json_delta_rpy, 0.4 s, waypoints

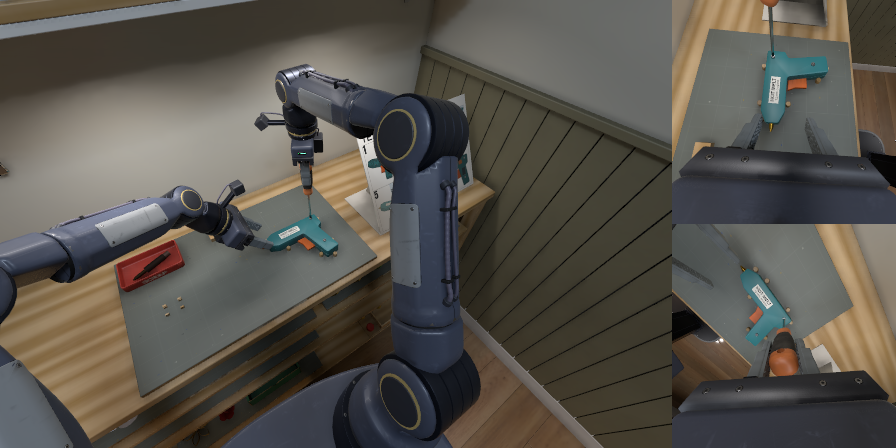R 575 -262 1009, 0 0 -100, 89 -46 0, 33. L 533 -106 907, 4 -60 -80, -100 -6 0, 62. Base. Camera 41 -39 1487, 56 -33 -76, -50 -87 0

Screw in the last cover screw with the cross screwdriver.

{"right": {"position": {"x": -0.2, "y": -0.6, "z": 3.4}, "rotation": {"roll": 0.1, "pitch": 0.1, "yaw": 21.1}, "grip": 0.00}, "left": {"position": {"x": 0.2, "y": 0.2, "z": -0.2}}, "base": {"forward": 0.0, "left": -0.1, "turn_left": 0.0}}
